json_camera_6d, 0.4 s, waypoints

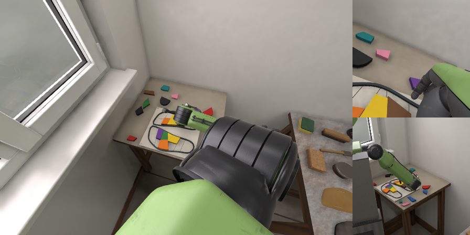R 33 1 778, -14 49 86, 45 -74 50, 40, tips 15 9 125, 15 84 125, 6 43 74, -10 40 66. Base. Head -49 56. Camera 711, 0 -57 -82
{"arm": {"position": [0.033, 0.001, 0.778], "rotation": [-0.883, -0.456, 0.110, 0.446, -0.745, 0.496], "gripper": 0.040, "thumb": [0.015, 0.009, 0.125], "index": [0.015, 0.084, 0.125], "middle": [0.006, 0.043, 0.074], "ring": [-0.010, 0.040, 0.066]}, "base": [0.000, 0.000, 0.000], "head": [-0.851, 0.969]}

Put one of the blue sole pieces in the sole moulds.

{"arm": {"position": [0.033, -0.043, 0.715], "rotation": [-0.883, -0.456, 0.109, 0.445, -0.743, 0.500], "gripper": 0.040, "thumb": [0.015, 0.009, 0.125], "index": [0.015, 0.085, 0.125], "middle": [0.006, 0.043, 0.074], "ring": [-0.010, 0.040, 0.065]}, "base": [0.000, 0.000, 0.000], "head": [-0.850, 0.969]}
